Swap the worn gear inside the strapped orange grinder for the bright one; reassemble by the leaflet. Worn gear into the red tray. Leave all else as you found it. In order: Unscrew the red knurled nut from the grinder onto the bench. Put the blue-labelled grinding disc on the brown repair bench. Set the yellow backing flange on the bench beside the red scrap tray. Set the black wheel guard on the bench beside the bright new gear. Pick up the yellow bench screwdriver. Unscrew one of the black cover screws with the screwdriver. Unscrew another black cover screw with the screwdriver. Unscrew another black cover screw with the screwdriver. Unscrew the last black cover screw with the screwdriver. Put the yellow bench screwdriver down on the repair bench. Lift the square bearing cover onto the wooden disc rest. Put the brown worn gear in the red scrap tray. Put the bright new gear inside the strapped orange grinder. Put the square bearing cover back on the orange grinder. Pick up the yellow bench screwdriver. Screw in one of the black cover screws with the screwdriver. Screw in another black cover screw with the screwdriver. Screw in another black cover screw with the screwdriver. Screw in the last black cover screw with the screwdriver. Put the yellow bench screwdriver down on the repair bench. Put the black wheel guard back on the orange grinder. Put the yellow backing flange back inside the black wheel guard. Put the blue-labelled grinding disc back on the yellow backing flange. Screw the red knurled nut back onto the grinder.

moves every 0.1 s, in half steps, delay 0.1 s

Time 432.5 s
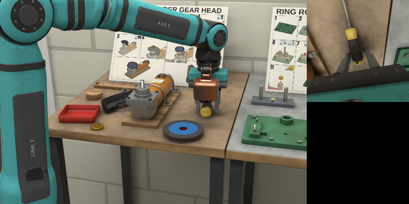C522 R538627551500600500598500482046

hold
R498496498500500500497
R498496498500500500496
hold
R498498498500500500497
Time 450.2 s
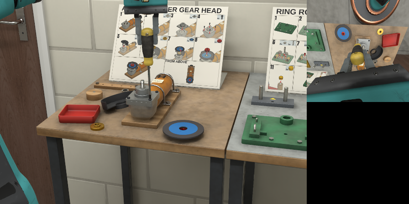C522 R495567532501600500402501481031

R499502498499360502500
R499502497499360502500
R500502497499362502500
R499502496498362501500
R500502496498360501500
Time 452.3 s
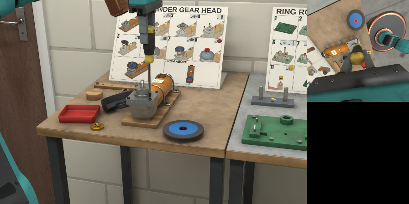C522 R495566532500600500443500418031

R500498500500636500500
R500498500500638500500
R498498499501638498500
R499496497501638498500
R500496498500636500500
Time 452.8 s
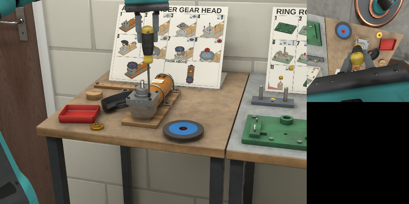C522 R495566532500600500400500508031

R500498498502636500500
R499498498500636500500
R499498498499638498500
R500498497499638498500
R501498498500638500500
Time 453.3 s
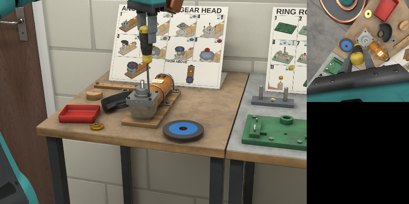C522 R495566532500600500456500590031

R501498498500636500500
R500496498500636500500
R500498498500636500500
R499498496500638500500
R499498496500638500500
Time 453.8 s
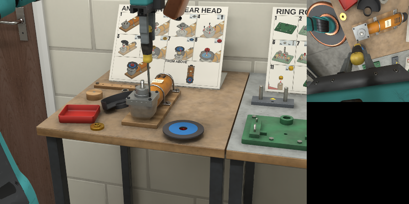C522 R495566532500600500556500583031

R499498496500630500500
R500506497500590500500
R499512497500538500500
R498512499499468502500
R500508500500414500500
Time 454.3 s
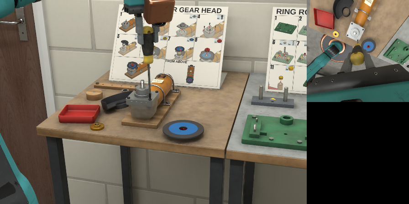C522 R495567532500600500590500543031

R500502500500378500500
R500502500502366501500
R499502499503362500500
R499502498503360501500
R497502499503360501500
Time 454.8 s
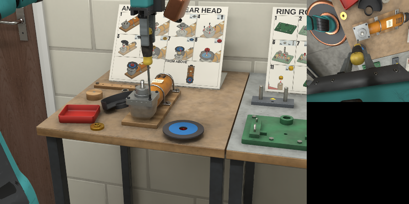C522 R495567532500600499515501599031

R498502500502360502500
R498502500502362502500
R498502499501362502500
R496502498502360501500
R497502497503360503500
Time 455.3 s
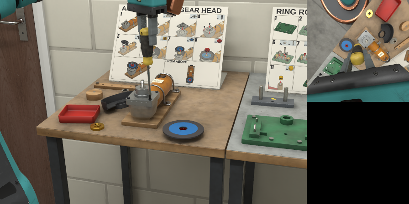C522 R495567532501600499416501554031

R497502497503360503500
R499502498502362504500
R498502499501362502500
R498502498500360502500
R498502498500360502500
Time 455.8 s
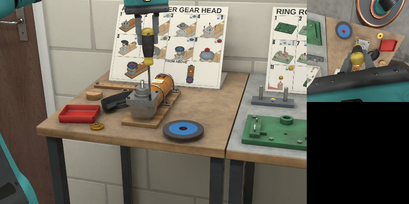C522 R495567532501600499407501464031

R499502497499360504500
R499502497501362503500
R499502496500362503500
R499502496499360503500
R499502496499368503500
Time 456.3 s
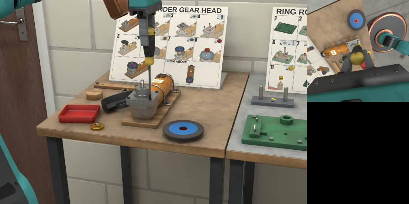C522 R495567532501600500484500401031

R500502498498406502500
hold
hold
hold
hold
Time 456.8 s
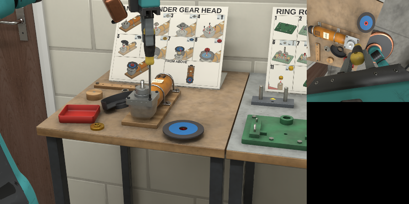C522 R495567532500600500524500403031

R499494498500514500500
R499488498500534500500
R499486498500572500500
R498490498500606500500
R498494498500628500500
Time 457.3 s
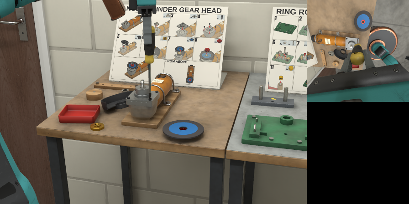C522 R495566532500600499488499401031

R498498498502634500500
R499498498502636499500
R499498498502636499500
R499498499500638500500
R498498499500638500500
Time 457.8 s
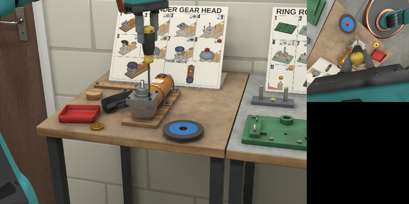C522 R495566532500600500408500460031

R500496500500638500500
R500496498500636498500
R500498498500636498500
R500498498502636500500
R499498498502638499500
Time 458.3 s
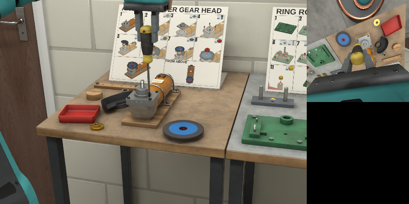C522 R495566532500600500419500559031

R500498497500638500500
R500498497499638499500
R501498498500636500500
R501498498500636500500
R500496498500638500500
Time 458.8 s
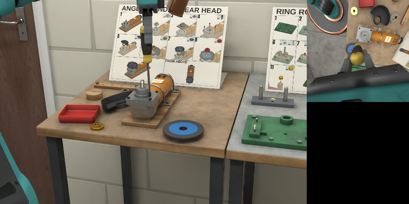C522 R495566532500600500510500599031

R500498498500638500500
R499498498500638500500
R500498496500636500500
R499498496499630501500
R500506497499590502500
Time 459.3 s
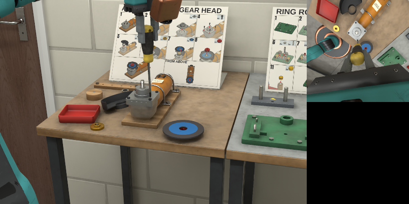C522 R495566532500600500591500542031

R499512497500538500500
R501512498500468500500
R499506498500414500500
R500502500500378500500
R500502500500366500500
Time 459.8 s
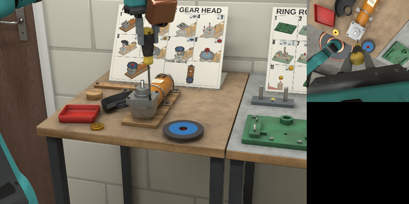C522 R495567532500600500580500561031

R500502500502362501500
R499502498503360500500
R497502499503360501500
R498502499502360499500
R498502500502360502500
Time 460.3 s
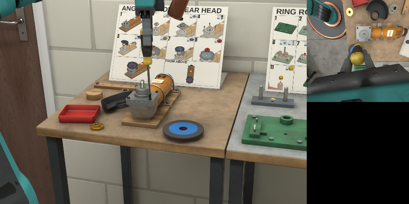C522 R495567532500600499488501599031

R498502500502360502500
R498502499501360503500
R497502498502362501500
R497502497503362503500
R498502497502360503500
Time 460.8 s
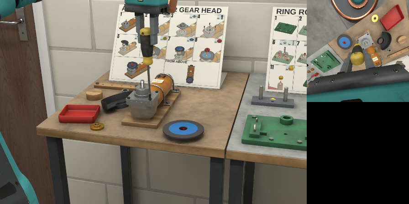C522 R495567532501600499408501540031

R499502498502360504500
R498502498501360504500
R498502498500360502500
R498502498502360502500
R499502497501360503500
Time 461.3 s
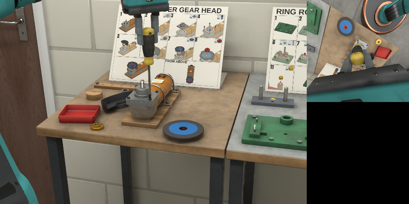C522 R495567532501600499420501440031

R500502497500362503500
R500502497500362503500
R498502497499368503500
R499502498499406503500
hold
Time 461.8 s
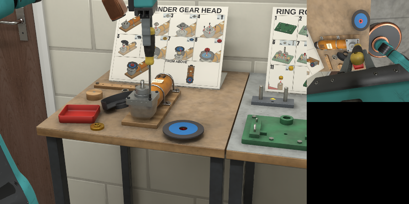C522 R495567532501600500504500400031

R498502498500484502500
hold
hold
R498494498500514502500
R498488498500534502500
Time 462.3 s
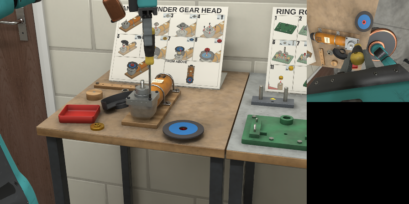C522 R495567532501600500508500400031

R498486498500572502500
R498490498500604500500
R500494498500626500500
R498496499500634500500
R499498498502638499500
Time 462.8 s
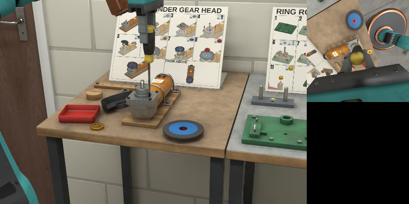C522 R495565532499600499438499422031

R499498498502638499500
R498498499501638498500
R498498499500636500500
R500498500500636500500
R500498498500636500500
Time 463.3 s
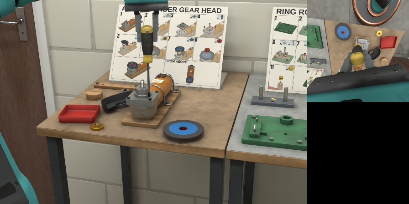C522 R495566532499600500401499514031

R502496498500638498500
R501496497499638498500
R501498497500638500500
R499498499500636500500
R499498497500636500500
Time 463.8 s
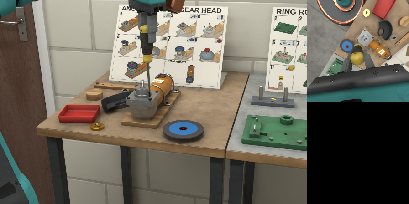C522 R495566532500600500463500593031

R501498498500636500500
R500498498500638500500
R500498498500638500500
R499498496498638500500
R500498496498636501500
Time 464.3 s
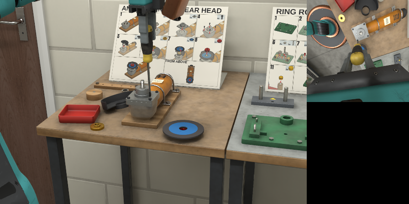C522 R495566532500600500562500579031

R500498497500636500500
R500498497500630500500
R499504497500592500500
R499512498500540500500
R498512498500468500500
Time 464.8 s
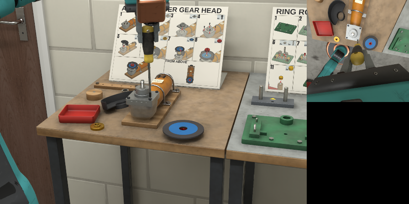C522 R495567532500600500599500511031

R498506498500412500500
R500502500500378500500
R500502500500366500500
R500502500500362500500
R498502499502360501500
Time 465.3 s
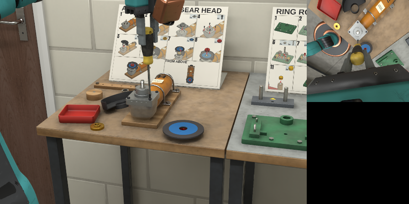C522 R495567532500600499552501586031

R499502498503360500500
R497502499503360501500
R498502498502360500500
R498502500502360500500
R498502500502362502500
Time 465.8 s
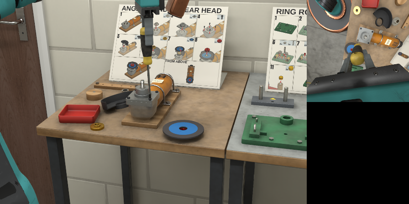C522 R495567532500600499461501592031

R498502499501362503500
R498502499502362501500
R497502497503360503500
R498502497502360503500
R499502496501360504500
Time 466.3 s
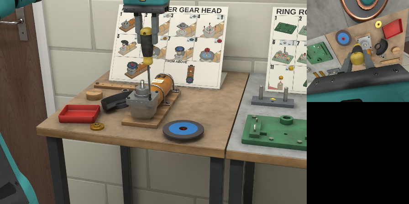C522 R495567532501600499401501513031

R498502498500360502500
R498502498500360502500
R499502498499360502500
R499502497501362503500
R500502497500362503500
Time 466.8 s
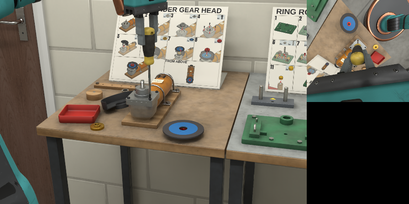C522 R495567532501600500440500420031

R499502498500368503500
R499502498499406503500
hold
hold
hold
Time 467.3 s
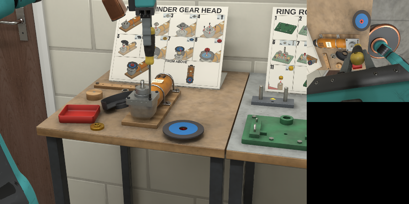C522 R495567532500600500496500400031

hold
hold
R498494498500514502500
R498488498500534502500
R498486498500568502500
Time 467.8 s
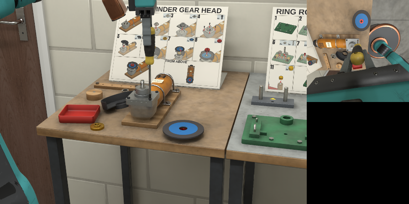C522 R495566532500600500488500401031

R498490498500596500500
R500494498500614500500
R499496498502622499500
R499498498502624499500
R499498499501624499500
